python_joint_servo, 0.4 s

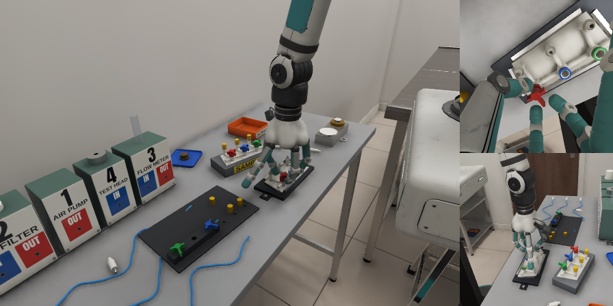R joints 14 29 136 6 15 167, 401 -78 52, 1 2 -100, -99 12 -1, 31, tips 0 -20 147, 113 -37 129, 15 20 148, -15 20 149, -113 -37 129. Torso joints 776. Camera 191 502 452, 47 -74 -49, -86 -51 -5
arm.servo_j([0.244, 0.502, 2.376, 0.098, 0.260, 2.922])
arm.gripper.move(0.031)
arm.move_thumb(0.000, -0.020, 0.147)
arm.move_index(0.113, -0.037, 0.129)
arm.move_middle(0.015, 0.020, 0.148)
arm.move_ring(-0.015, 0.020, 0.149)
arm.move_little(-0.113, -0.037, 0.129)
torso.move(0.776)

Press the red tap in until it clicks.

arm.servo_j([0.244, 0.478, 2.382, 0.092, 0.277, 2.929])
arm.gripper.move(0.028)
arm.move_thumb(0.000, -0.022, 0.147)
arm.move_index(0.112, -0.037, 0.129)
arm.move_middle(0.013, 0.018, 0.147)
arm.move_ring(-0.013, 0.017, 0.147)
arm.move_little(-0.113, -0.036, 0.129)
